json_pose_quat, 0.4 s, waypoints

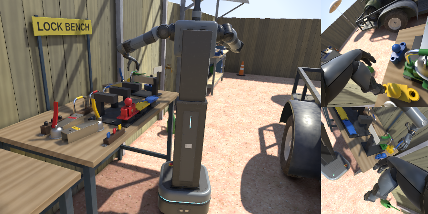R 410 -14 1213, 6 -30 -95, -14 94 -30, 78, tips 17 -1 124, 28 94 124, 6 94 124, -17 94 121. L 482 526 1050, 1 -1 -100, -52 85 -2, 77, tips 17 0 123, 28 -93 125, 6 -94 125, -17 -94 121. Base. Camera -1694 121 1437, 94 6 -33, 7 -100 3
{"right": {"position": [0.410, -0.014, 1.213], "rotation": [0.017, -0.074, 0.985, -0.152], "gripper": 0.078, "thumb": [0.017, -0.001, 0.124], "index": [0.028, 0.094, 0.124], "middle": [0.006, 0.094, 0.124], "ring": [-0.017, 0.094, 0.121]}, "left": {"position": [0.482, 0.526, 1.050], "rotation": [0.005, -0.271, 0.963, -0.008], "gripper": 0.077, "thumb": [0.017, 0.000, 0.123], "index": [0.028, -0.093, 0.125], "middle": [0.006, -0.094, 0.125], "ring": [-0.017, -0.094, 0.121]}, "base": [0.000, 0.000, 0.000]}

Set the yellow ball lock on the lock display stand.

{"right": {"index": [0.028, 0.094, 0.125], "middle": [0.006, 0.094, 0.125], "ring": [-0.016, 0.094, 0.121]}, "left": {"position": [0.470, 0.552, 1.004], "rotation": [0.004, -0.237, 0.971, -0.002], "gripper": 0.078, "index": [0.028, -0.094, 0.125]}}
